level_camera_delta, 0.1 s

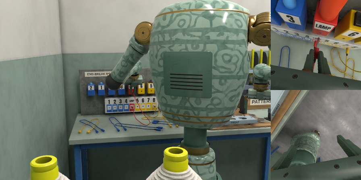R 634 337 1250, 0 100 0, 89 0 -45, 110. L -21 289 1656, -7 87 49, 99 1 14, 11. Base. Camera 470, 0 17 99, 100 1 0

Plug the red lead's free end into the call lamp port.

R500500500 L500500500500500500489 B500500500
